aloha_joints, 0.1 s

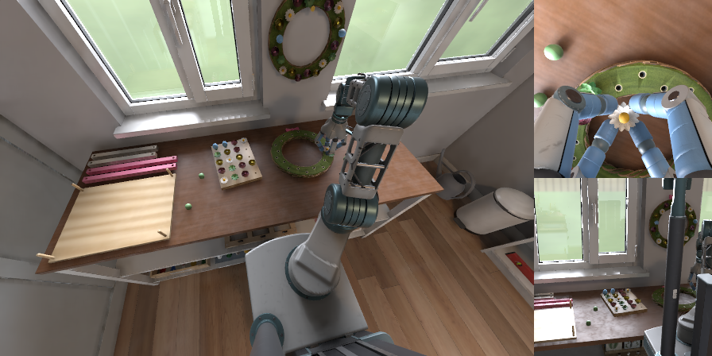R joints 45 -25 17 107 0 56 -93, 520 -249 889, -1 0 -100, 30 95 0, 26, tips 0 -22 156, 24 0 157, 0 23 157, -22 0 157. Torso joints 528. Base. Camera 10 147 1489, 56 -12 -82, -21 -98 0
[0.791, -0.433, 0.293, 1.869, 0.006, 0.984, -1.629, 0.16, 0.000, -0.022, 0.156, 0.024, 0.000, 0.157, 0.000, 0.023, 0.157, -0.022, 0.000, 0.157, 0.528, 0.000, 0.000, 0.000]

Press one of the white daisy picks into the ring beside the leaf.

[0.810, -0.430, 0.306, 1.882, 0.001, 0.950, -1.659, 0.07, 0.000, -0.004, 0.146, -0.006, 0.000, 0.139, 0.000, -0.008, 0.138, 0.010, 0.000, 0.137, 0.529, 0.000, 0.000, 0.000]
